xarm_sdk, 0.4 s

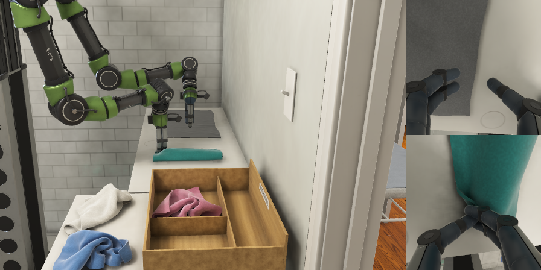R 442 35 27, 4 -20 -98, 18 -96 21, 0, tips 0 -3 141, 12 -4 144, -12 3 146. L 561 238 72, 0 0 -100, 0 -100 0, 38, tips 0 29 145, 12 -27 146, -12 -27 146. Base. Camera 494 -1484 602, 7 94 -32, 100 -7 1
right.set_servo_cartesian([442.3, 35.0, 26.5, 168.0, 0.0, 10.3])
right.set_gripper_position(0)
right.move_thumb(0.0, -2.7, 141.0)
right.move_index(11.5, -3.5, 144.2)
right.move_middle(-11.5, 3.1, 146.0)
left.set_servo_cartesian([560.7, 237.6, 71.5, 179.9, 0.1, 0.3])
left.set_gripper_position(259)
left.move_thumb(0.0, 28.7, 145.0)
left.move_index(11.5, -26.9, 146.5)
left.move_middle(-11.5, -26.7, 146.5)
base.move(0.0, 0.0, 0.0)

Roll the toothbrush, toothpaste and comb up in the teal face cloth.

right.set_servo_cartesian([441.9, 38.0, 25.6, 172.4, -0.2, 10.1])
right.set_gripper_position(224)
right.move_thumb(0.0, -28.1, 145.5)
right.move_index(11.5, 25.4, 145.9)
right.move_middle(-11.5, 26.4, 146.5)
left.set_servo_cartesian([560.8, 237.7, 71.5, 179.9, 0.1, 0.3])
left.set_gripper_position(257)
left.move_thumb(0.0, 28.6, 145.0)
left.move_index(11.5, -26.7, 146.5)
left.move_middle(-11.5, -26.6, 146.5)
